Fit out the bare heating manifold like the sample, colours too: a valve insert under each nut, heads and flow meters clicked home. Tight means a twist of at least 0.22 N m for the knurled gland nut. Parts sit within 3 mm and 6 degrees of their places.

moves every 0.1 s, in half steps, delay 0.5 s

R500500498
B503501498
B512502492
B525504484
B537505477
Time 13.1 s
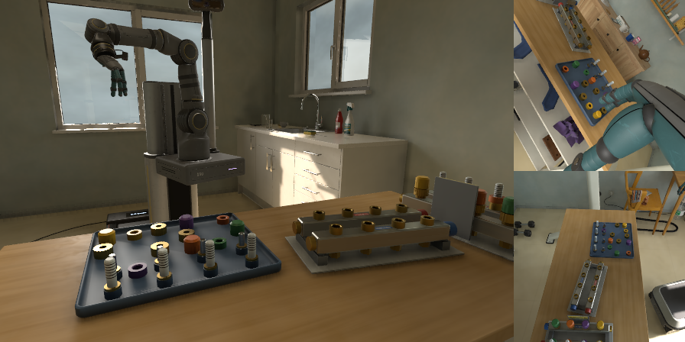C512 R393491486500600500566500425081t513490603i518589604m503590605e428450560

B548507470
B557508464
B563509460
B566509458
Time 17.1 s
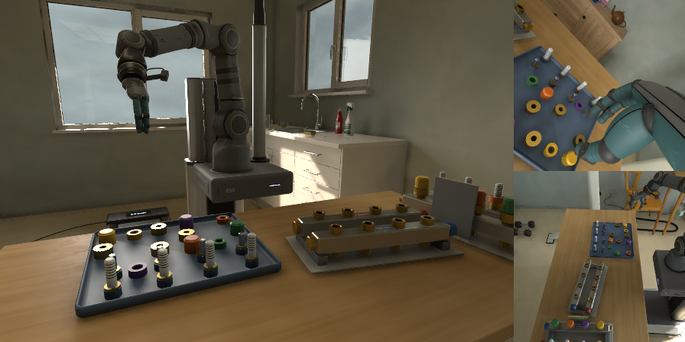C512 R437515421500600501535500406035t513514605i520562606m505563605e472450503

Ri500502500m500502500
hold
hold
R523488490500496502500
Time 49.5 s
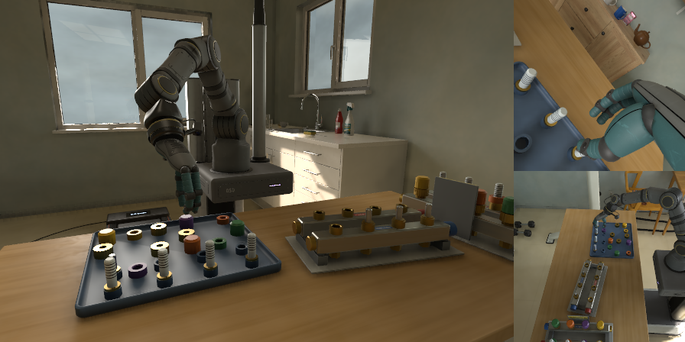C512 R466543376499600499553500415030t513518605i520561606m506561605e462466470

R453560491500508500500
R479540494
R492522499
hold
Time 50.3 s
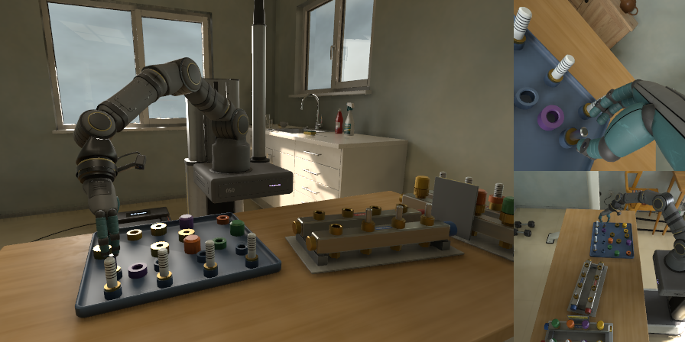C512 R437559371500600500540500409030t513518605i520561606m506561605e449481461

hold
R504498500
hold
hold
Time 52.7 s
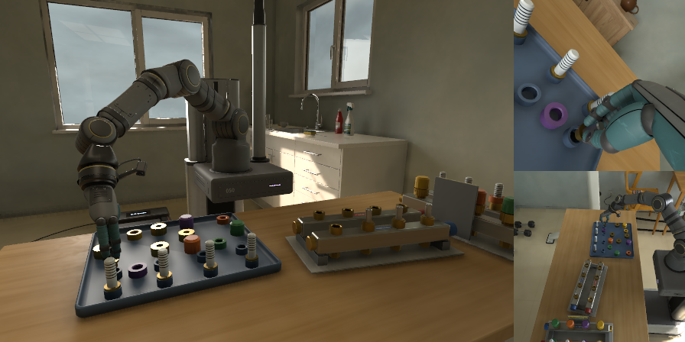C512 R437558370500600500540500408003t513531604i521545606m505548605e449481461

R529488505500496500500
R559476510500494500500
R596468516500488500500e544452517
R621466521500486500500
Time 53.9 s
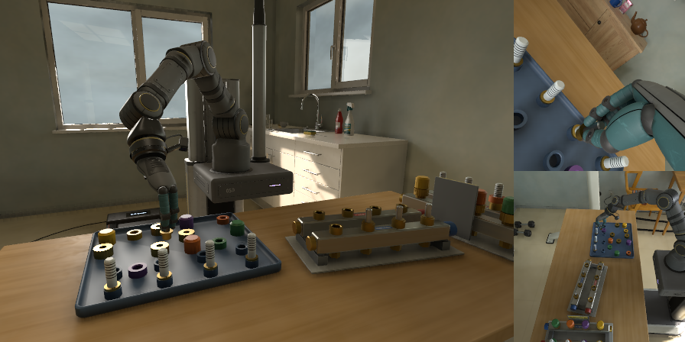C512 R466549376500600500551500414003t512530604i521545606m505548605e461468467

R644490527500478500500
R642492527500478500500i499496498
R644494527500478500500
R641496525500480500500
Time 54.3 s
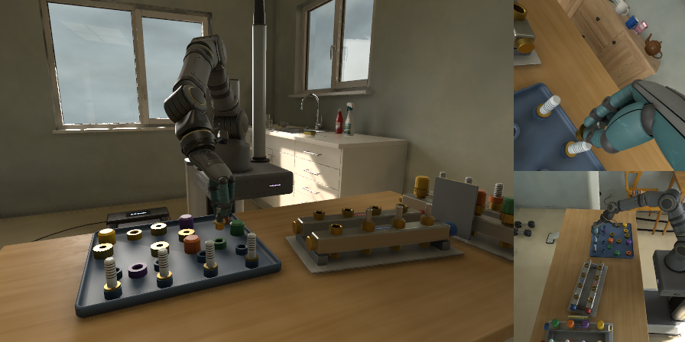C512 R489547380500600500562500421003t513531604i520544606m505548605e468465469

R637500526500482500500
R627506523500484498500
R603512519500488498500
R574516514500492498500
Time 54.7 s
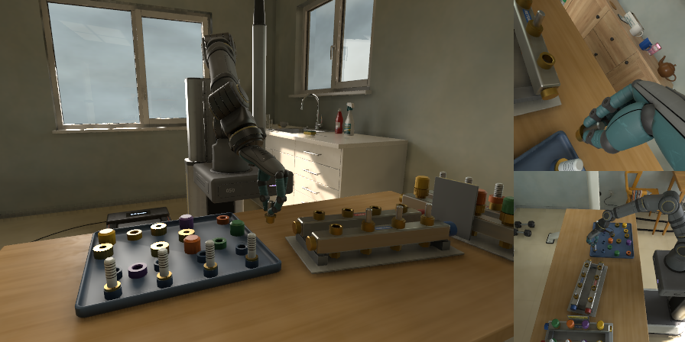C512 R509546384500600500570500428003t512530604i520544606m505548606e473464469

R541512508
R519506504500498500500
hold
R500500500
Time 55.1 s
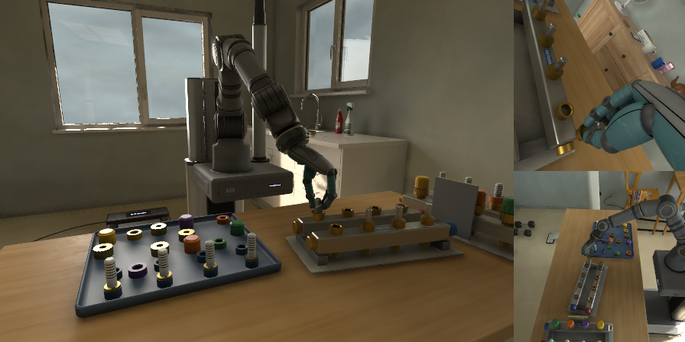C512 R533546389500600500577500436003t512530604i521544605m505548606e483465468

hold
hold
hold
hold
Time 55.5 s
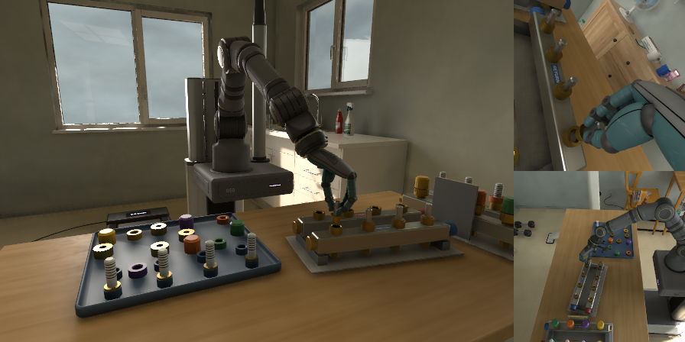C512 R539548390500600500578500438003t512530604i521544605m505548606e485467467

R496500498
hold
hold
hold
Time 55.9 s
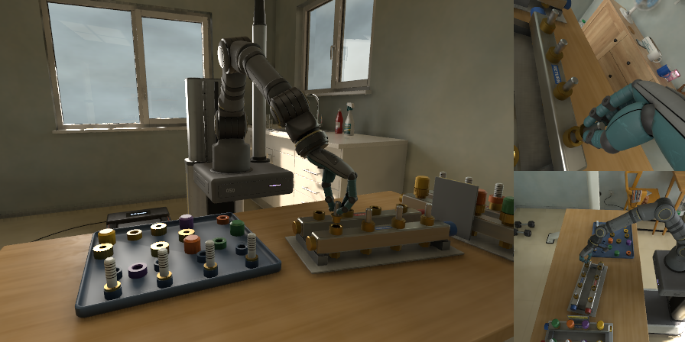C512 R539548390500600500578500438003t512530604i521544605m505548606e485467467

hold
R500504502494500497500
R500510504489500495500
R499516506
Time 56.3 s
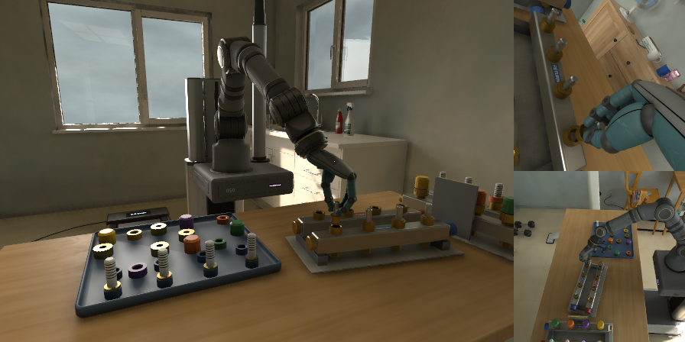C512 R538548390500600500578500438003t512530604i521544605m505548606e485467467

R498520504
R500522502
R500520500
R500514500
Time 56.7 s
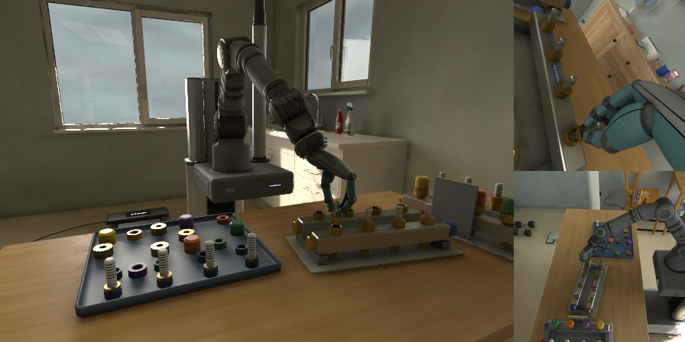C512 R538549390501600498578498438003t512530604i521544605m505548606e484466467

hold
hold
R498500500t501508498i499497499m500494497
hold
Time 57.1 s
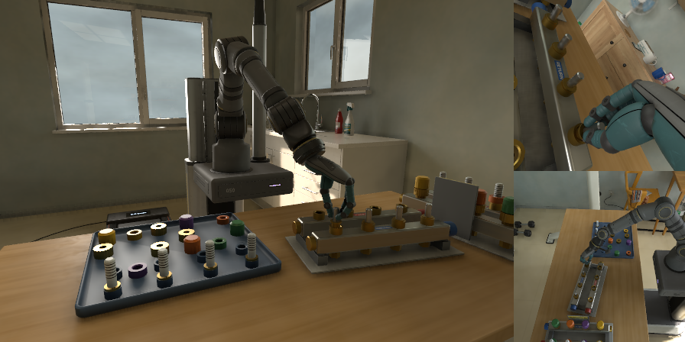C512 R538552390502600496578496438003t512530604i521544605m505548606e483467466

hold
Rt501504499i499498500m500497499
R500498500t499500500i500499500m499500500
Rt500499500i500501500m500501500
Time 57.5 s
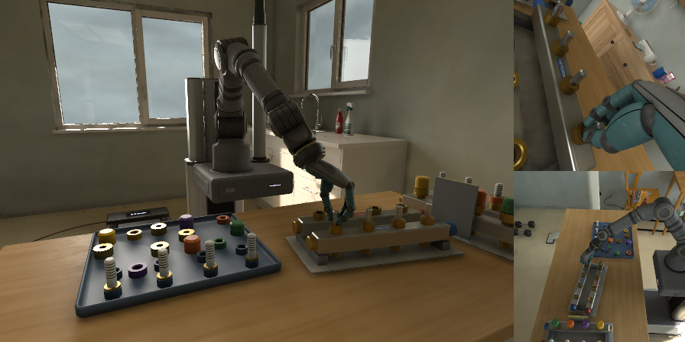C512 R539553390502600496578495438003t512530604i521544605m505548606e483467465

R500494500t500498500i500501499m500501500
R498468498t500497500i500502500m500502500
R494440501t500497500i500503500m500503500
R472420505500498500500t500492500i500511500m500508500
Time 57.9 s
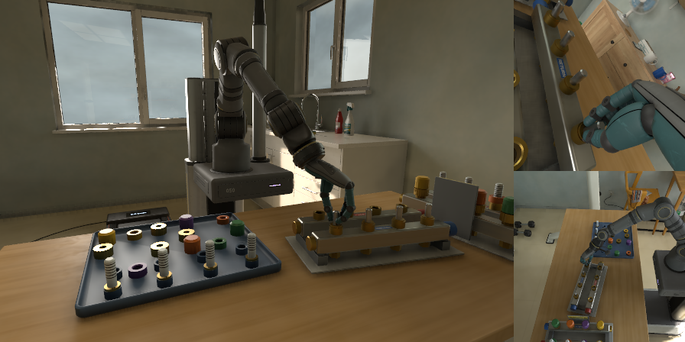C512 R538553390502600496578495438004t513530605i521545606m505548606e483467465

R443420514500496500500t500488500i500516500m500512500
R406440522500494500500t501484500i500519500m500516500
R381464531502492502500t501486500i499516500m500514500
R365486534502490502500m500509499
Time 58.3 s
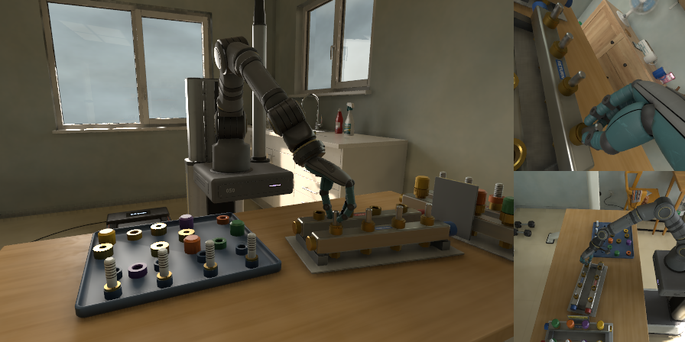C512 R538551390502600496578496438008t512527605i521546606m505550606e483467466

R361500535504488502500
R359508535502488502500
R359514535502488502500
R359520535502488502500
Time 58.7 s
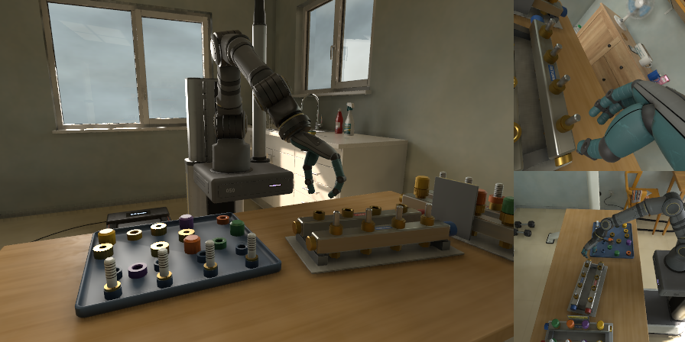C512 R529539393502600495580495440037t512515605i521563606m505564606e479461473

R361528535504488502500
R363536535504486502500
R367544532504486502500
R373556531504488502500
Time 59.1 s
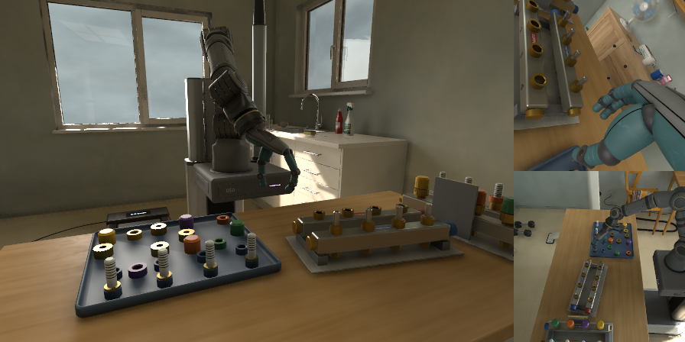C512 R507539398502600496583497445050t513508605i520570606m505570605e471457480

R379568531502490502500
R396584527502490502500
R416592521502492502500
R445588514502492502500
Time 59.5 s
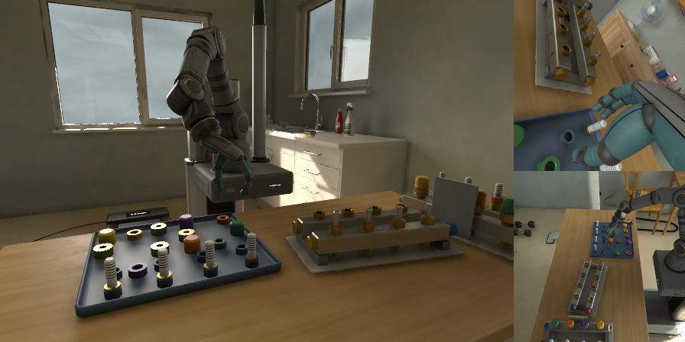C512 R484543404501600498587498451050t513508605i520570606m505570605e464457482

R469574507
R488546503
R496524500
hold
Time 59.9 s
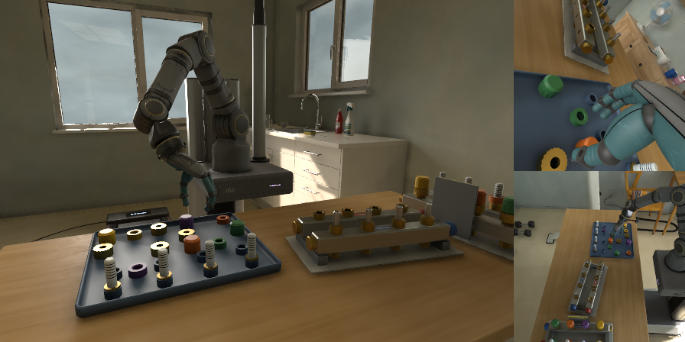C512 R465554409501600499590499456050t513508605i520570606m505570605e456461480

hold
hold
hold
hold
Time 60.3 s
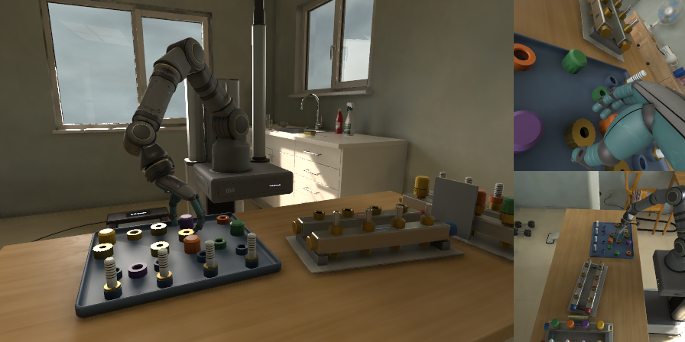C512 R460566410500600500591500459050t513508605i520570606m505570605e449467475

R502498498
R504498498
hold
hold
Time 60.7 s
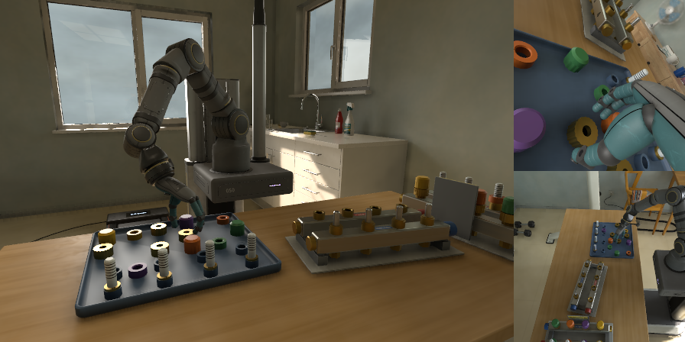C512 R460566410500600500591500459050t513508605i520570606m505570605e449467475

hold
R500500500
hold
R500502500t500502500i500498500m500497500
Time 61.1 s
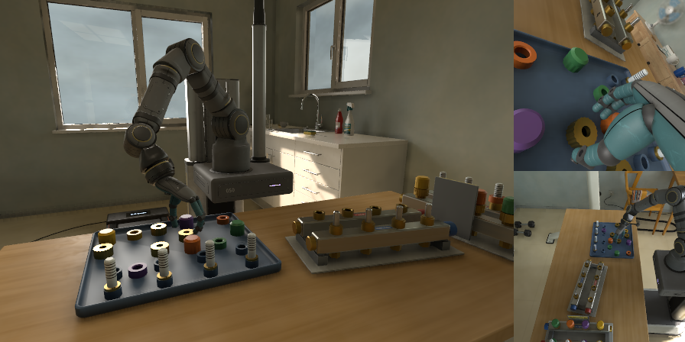C512 R460566410500600500591500459050t513508605i520570606m505570605e449467475

R500518500t500504500i500496500m500495500
R502532500
R502532500t500504500i500495500m500495500
Rt500504500i500495500m500495500
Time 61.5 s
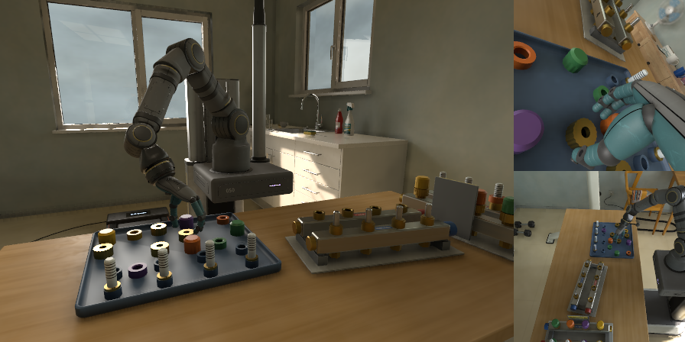C512 R460566410500600500591500459050t513508605i520570606m505570605e449467475

Rt500504500i500495500m500495500
Rt500504500i500494500m500495500
Rt499505500i500494500m500495500
Rt499505500i500494500m500495500
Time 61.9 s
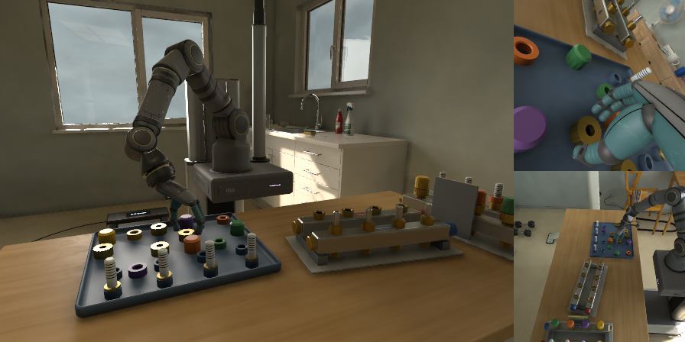C512 R460570410500600500591500459042t513511605i520566606m505566605e448469473

R500500500t500501500i500498500m501500500
R500496500t501508499i500497499m500498499
R500470500t501514497i499494498m500495498
R500442500t502519495i499492497m500492497
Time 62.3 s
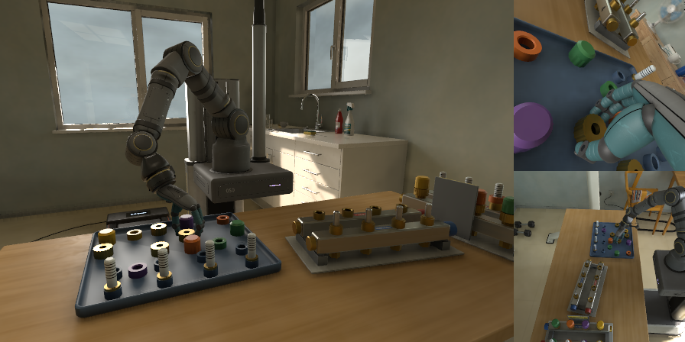C512 R460571410500600500591500459033t513515605i520560606m505561605e447470473

R500442500
Rt502518496i499490498m500490497
Rt501517496
R500496498
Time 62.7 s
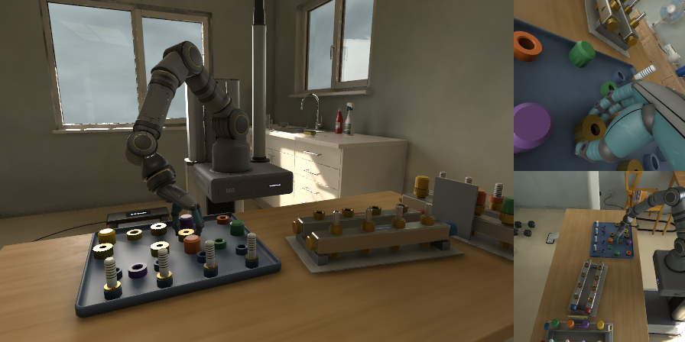C512 R460570410500600500591500459030t513516605i520558606m505560605e448469473

hold
hold
R530482497
R560466496500502500500
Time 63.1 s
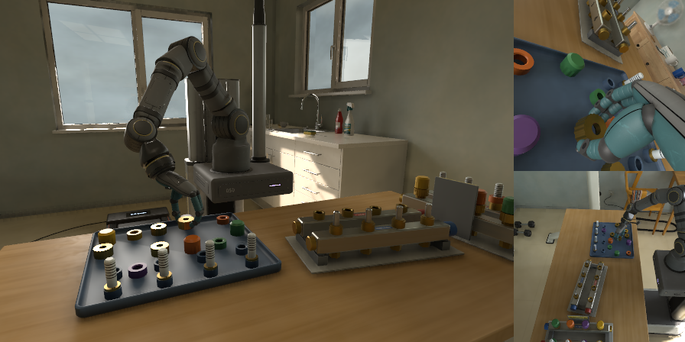C512 R460563410500600500591500459029t513517604i520558605m506559605e450466476

R598454494500504500500
R622454493500506500500
R638456492500508500500
R644460491500508500500
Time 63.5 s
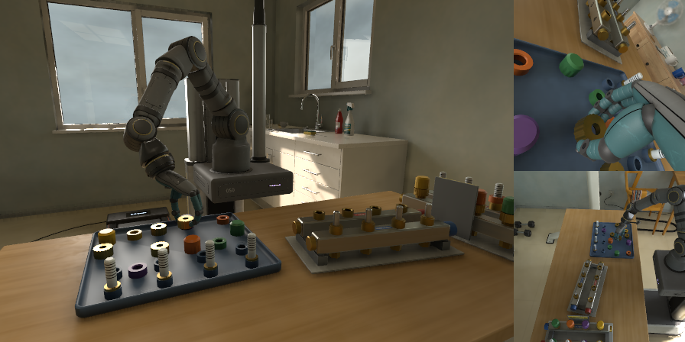C512 R461562410500600500591500459029t513517605i521558606m506559605e451465476

R646464491500508500500
R648470490500508500500
R648472490500510500500
R648474490500510498500
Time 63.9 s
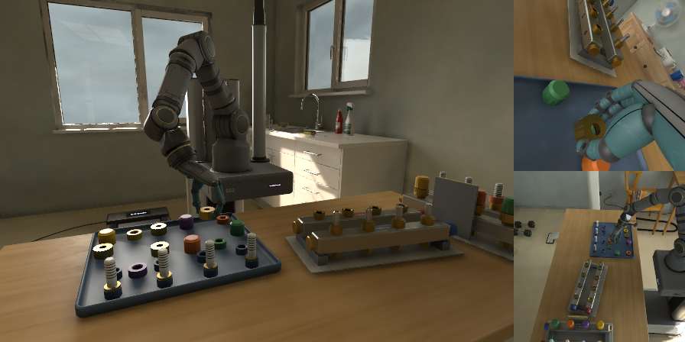C512 R475556409500600500590500457029t513517605i521558606m506559605e456461478

R650476490500510498500
R650478490500510498500
R650480490500510500500t502518496
R650480490500510500500
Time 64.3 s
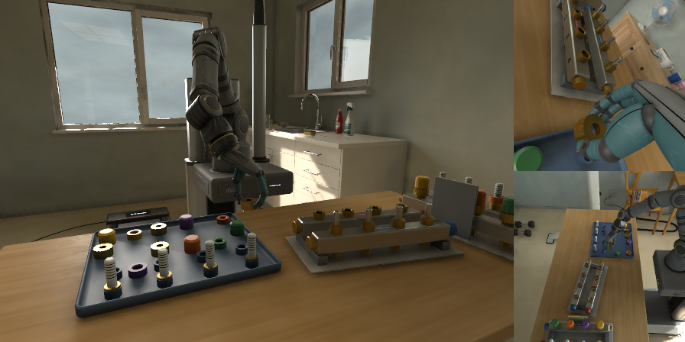C512 R502550408499600500588501452029t513517605i521558606m506559605e467458480

R650482490498510498500
R650484490498510498500
R650486490498510498500
R650486490500508500500
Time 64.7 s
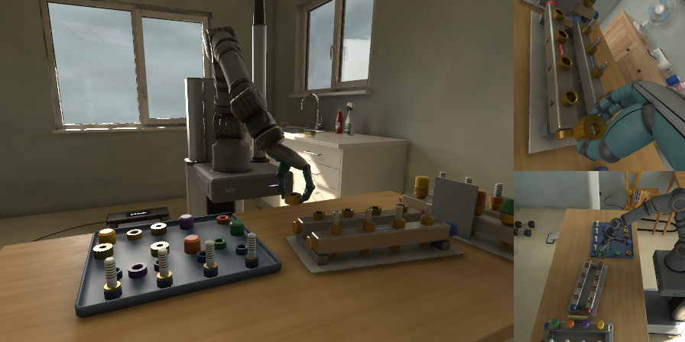C512 R526547406500600501585501447029t513517605i521558606m506559605e476458478

R650488492500508500500
R648492492500508500500
R644496493498508498500
R634500492498508498500
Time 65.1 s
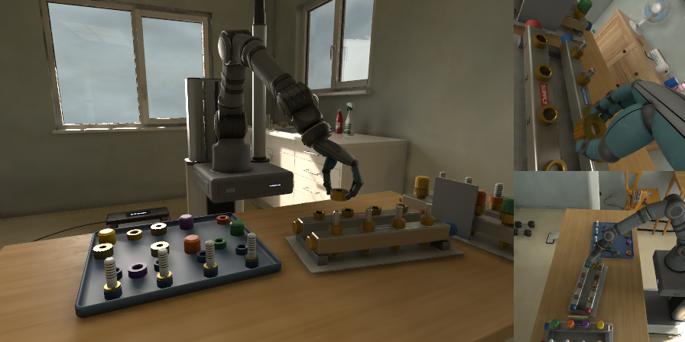C512 R547544405500600500582500443029t514517605i521558606m506559605e485460475

R610506494
R580512496
R546510497
hold
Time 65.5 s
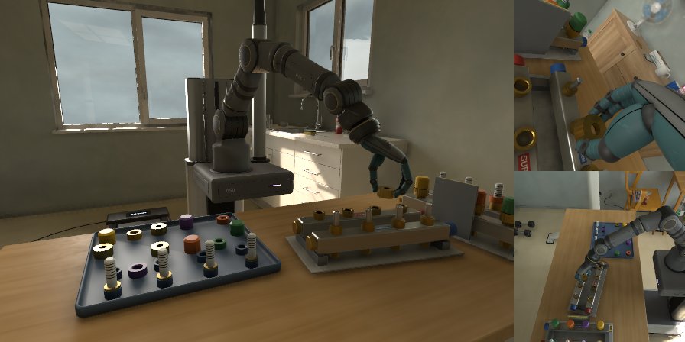C512 R571543403499600501580501440029t514517605i521558606m506559605e500466473

hold
hold
hold
hold
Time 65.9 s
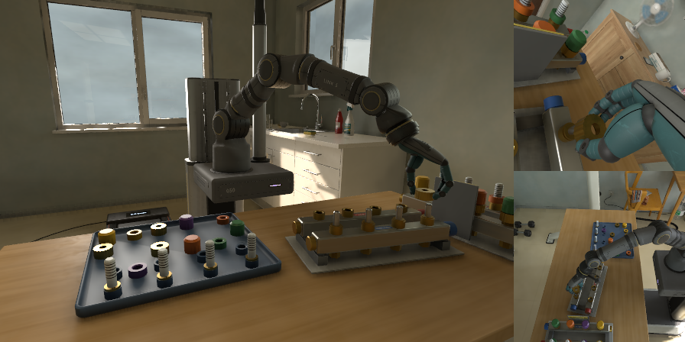C512 R588544402500600500578500437029t514517605i521558606m506559605e512477471

hold
R496498498
hold
R496498498
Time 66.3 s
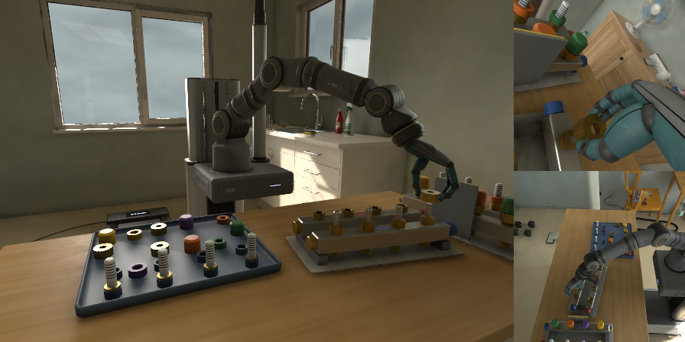C512 R590545402500600500578500437029t514517605i521558606m506559605e514479471

hold
hold
R498504498
R498510496
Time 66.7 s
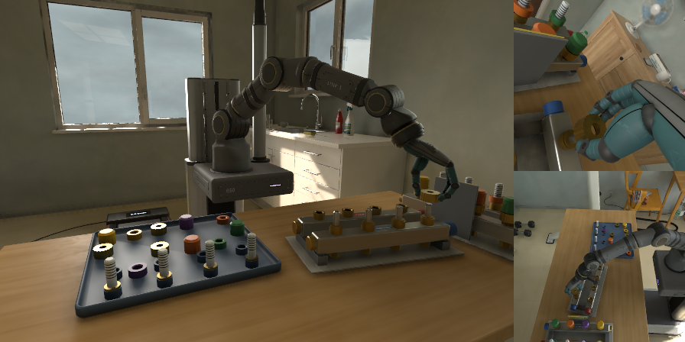C512 R590545402500600500578500437029t514517605i521558606m506559605e514479471

R498516496
R498520498
R498524500
R498528500
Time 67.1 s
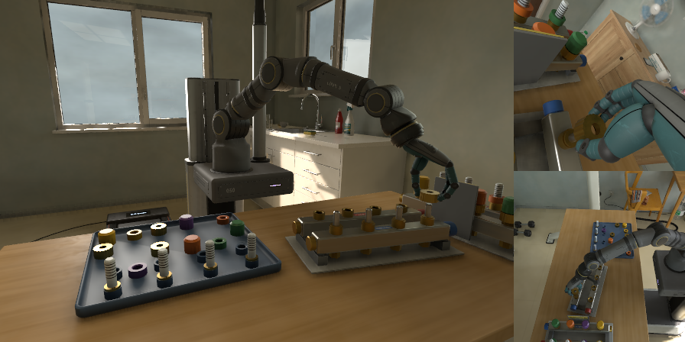C512 R590545402500600500578500437029t514517605i521558606m506559605e514479471

R500530500
R500530500
R498526500
R498520500500506500500
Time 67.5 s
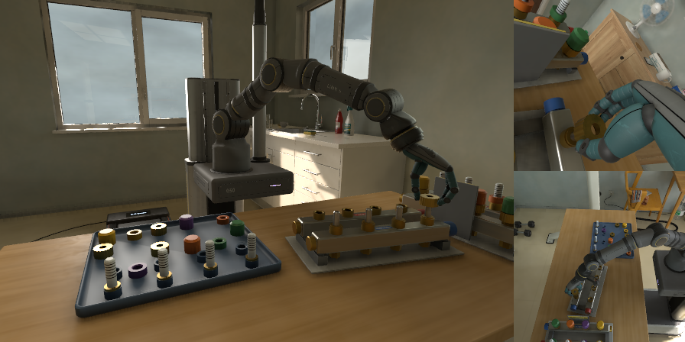C512 R590547402500600500578500437029t514517605i521558606m506559605e514479470

R498512500502524500500
R498506500502546502500
R496502498500564500500
R496502498500572500500
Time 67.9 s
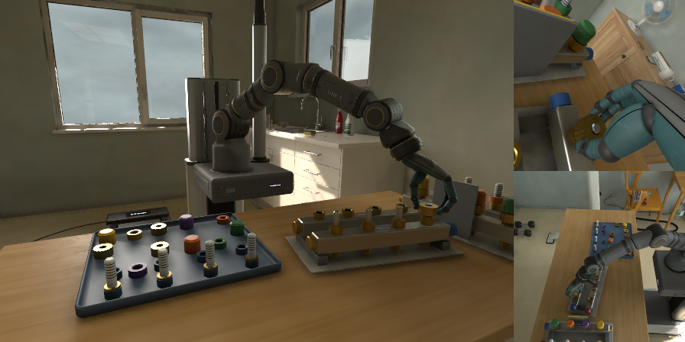C512 R590553402500600500578500437029t514517605i521558606m506559605e515481469

R496502498500576500500
R496500498500572500500
R496500498498554500500
hold
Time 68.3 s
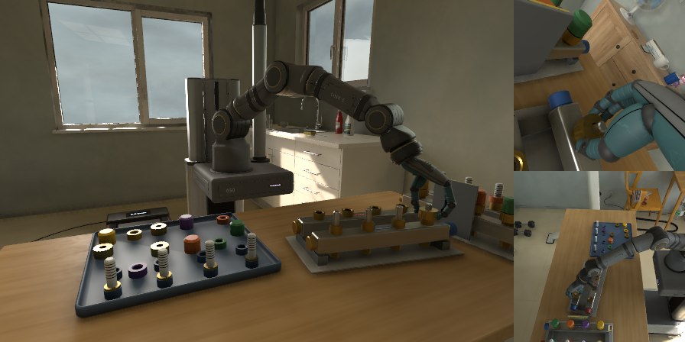C512 R590554402500600501568500427029t514517605i521558606m506559605e518482471

hold
hold
hold
hold
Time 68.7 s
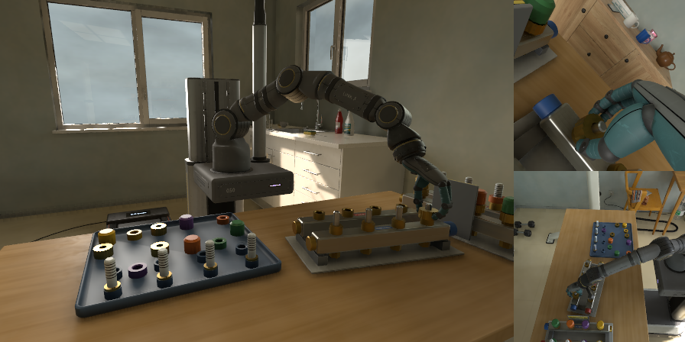C512 R590554402501600500531500405029t514517605i521558606m506559605e528486481

R496498498t500509499i499495499m500495499
R496496498t500499500i500499500m500499500
R496496500502500502500i500501500m500501500
R494496505504500502500t500499500i500502500m500502500
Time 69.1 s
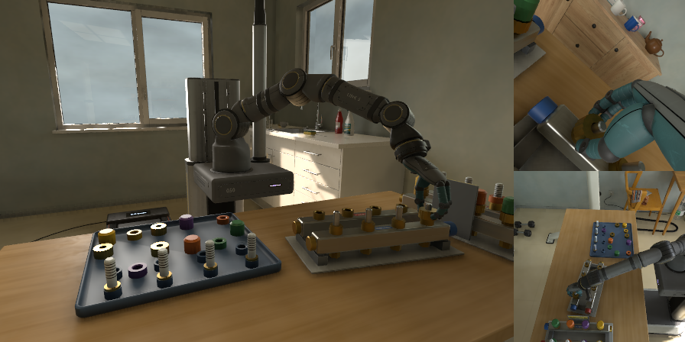C512 R590554402500600500526499403029t514517605i521558606m506559605e529487482

R495496507506498501500t500499500i500502500m500502500
R495496507t500497500i500502500m500502500
R495496507504496502500t499493499i499510499m500508499
R495496509504496502500t499488500i499516499m499514499
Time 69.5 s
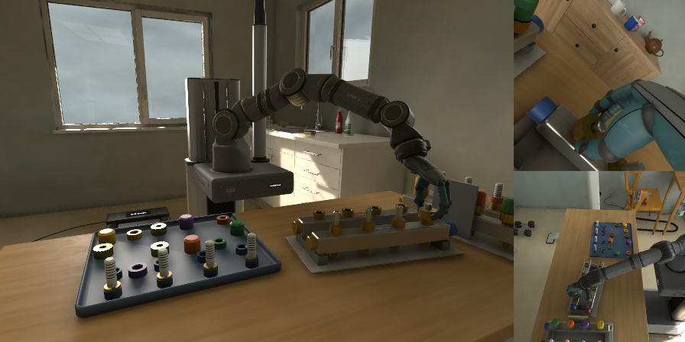C512 R590554401500600500526499403031t514515605i521559606m506560606e529487482

R493496511504496502500t499484500i499522498m499520498
R489498513504498502500t499486500i499515499m499515499
R475498515t499492500i499506500m500508500
R461498516502500500500m500501501
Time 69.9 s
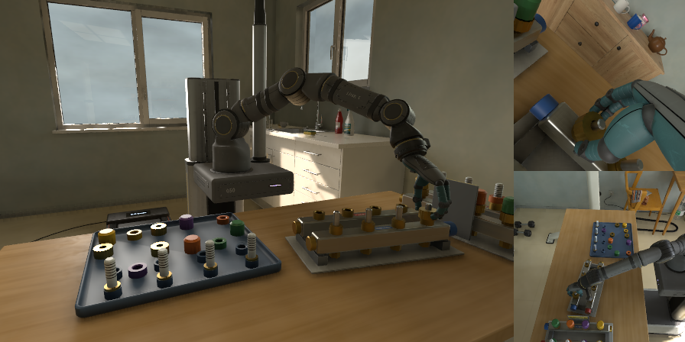C512 R589554403499600502527502404040t514513605i521565606m506565606e528486482

R453498527
R456500543i500499500
R477500553
R502500558i501495501
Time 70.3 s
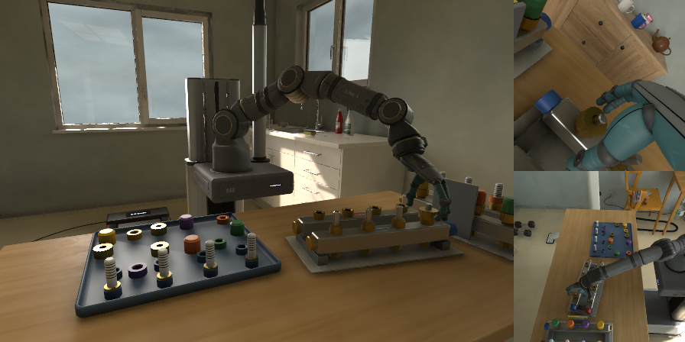C512 R588553405498600504529505404075t513497605i520584605m505583604e527484483

R528500551i502492502
R546498539i504491503
R563500522i507492503
R571502503i509497502
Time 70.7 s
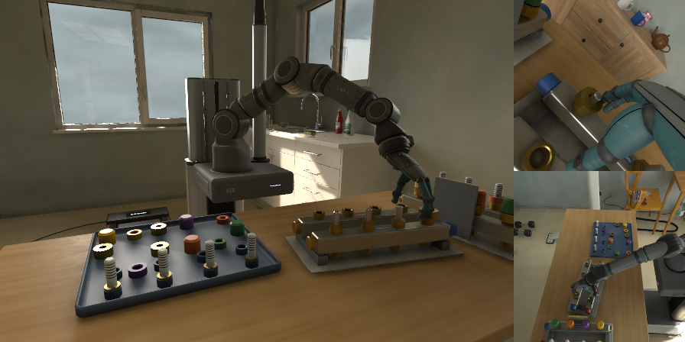C512 R581553409499600505528505404077t512496605i518589603m505583605e524476488

R553506472i506501500
R531508452i502503499m502513500
R500508444i499504499m503517500
R470508445i498504499m501521500
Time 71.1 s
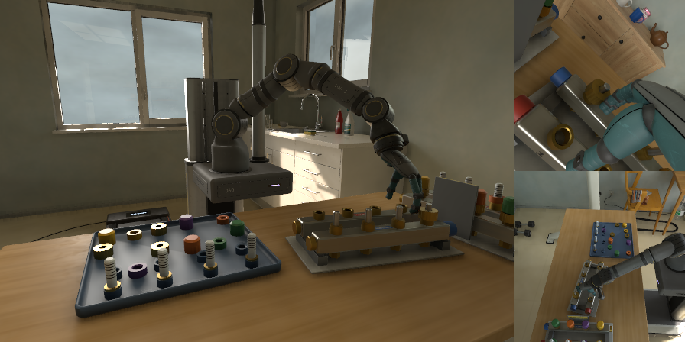C512 R583553416498600505526505404071t512496605i514578606m504582606e525476492

R447508455m500520498e488492483
R439504474m497509498
R446500500m497500500
R450500521m497493501
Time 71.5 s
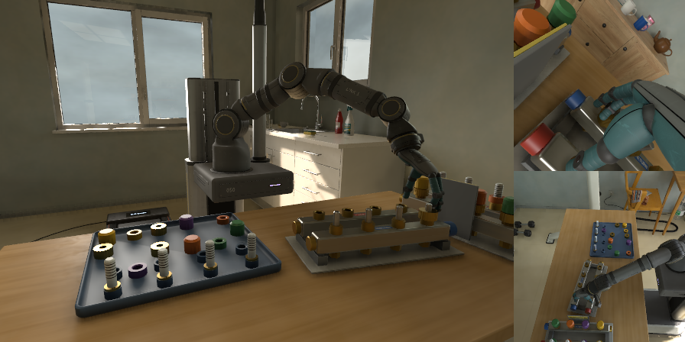C512 R593552413499600504529504404068t512496605i522580606m508573605e529483488

R468500540i498493502m498491502
R491500551i499491502m499493501
R519500548i500489502
R542500540i501489502
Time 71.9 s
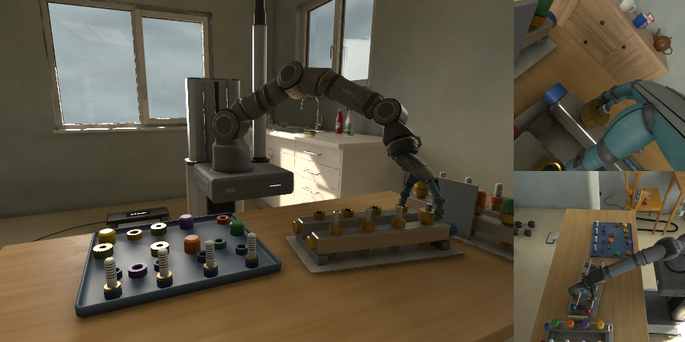C512 R586554407499600505529505404081t512496605i522587604m508592604e527482485

R557500524i505493502
R563502509i506500501
R557504484i505503500
R546506463i502504499m504510500
